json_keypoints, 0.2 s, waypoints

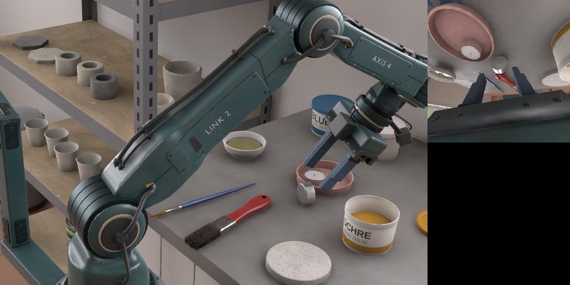R 438 16 62, -42 33 -85, -32 -93 -21, 53. Camera -407 -679 679, 58 67 -47, 77 -63 5
{"arm": {"points": [487.9, -24.0, 163.3, 449.2, 49.5, 69.5, 426.4, -17.6, 54.3]}}

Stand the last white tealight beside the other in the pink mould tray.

{"arm": {"points": [483.6, -20.2, 144.5, 444.9, 53.3, 50.6, 422.0, -13.8, 35.5]}}
